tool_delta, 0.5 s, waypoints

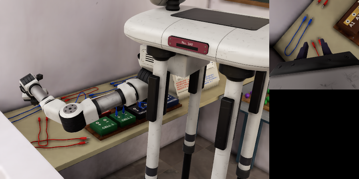R -464 766 1451, -3 79 61, 100 -1 5, 42. Base. Camera 1676, 1 42 91, 100 -3 0

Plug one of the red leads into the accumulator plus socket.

R460485541521524478500 B500500500
